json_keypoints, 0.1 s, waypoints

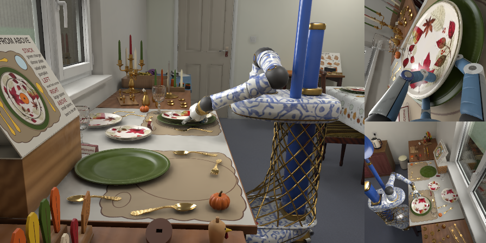R 414 -10 48, 24 -86 -45, -12 43 -90, 66, tips 0 15 128, 45 29 148, -46 29 146. Base. Camera 477 1662 457, -1 -97 -25, -100 0 2
{"arm": {"points": [385.0, 93.5, 101.3, 419.1, -28.6, 86.5, 409.0, 8.5, 9.2], "thumb": [0.0, 15.5, 127.8], "index": [45.3, 29.0, 147.6], "middle": [-45.7, 29.3, 145.6]}, "base": [0.0, 0.0, 0.000]}

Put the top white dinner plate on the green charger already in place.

{"arm": {"points": [382.9, 102.2, 109.4, 417.3, -20.9, 97.7, 406.4, 17.6, 15.8], "thumb": [0.0, -6.5, 139.8], "index": [58.3, 36.0, 146.6], "middle": [-55.7, 35.3, 145.6]}, "base": [-0.1, 0.2, 0.000]}
